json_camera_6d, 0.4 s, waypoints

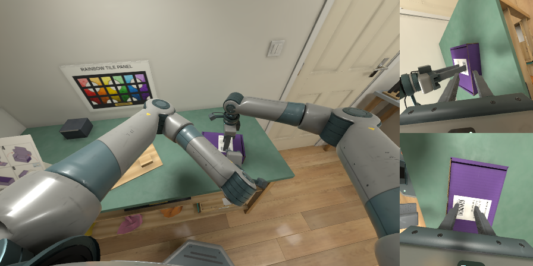R 135 61 751, 0 69 73, 11 -72 68, 47. L 125 108 630, 9 -14 99, -6 99 14, 44. Base. Head 9 46. Camera 663, 0 -69 -72
{"right": {"position": [0.135, 0.061, 0.751], "rotation": [-0.994, -0.078, 0.075, 0.108, -0.723, 0.682], "gripper": 0.047}, "left": {"position": [0.125, 0.108, 0.630], "rotation": [0.994, 0.075, -0.076, -0.063, 0.987, 0.145], "gripper": 0.044}, "base": [0.000, 0.000, 0.000], "head": [0.150, 0.800]}

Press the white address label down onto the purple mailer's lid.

{"right": {"position": [0.135, 0.066, 0.755], "rotation": [-0.994, -0.077, 0.075, 0.108, -0.714, 0.692], "gripper": 0.047}, "left": {"position": [0.125, 0.108, 0.632], "rotation": [0.994, 0.075, -0.076, -0.063, 0.988, 0.144], "gripper": 0.044}, "base": [0.000, 0.000, 0.000], "head": [0.148, 0.800]}
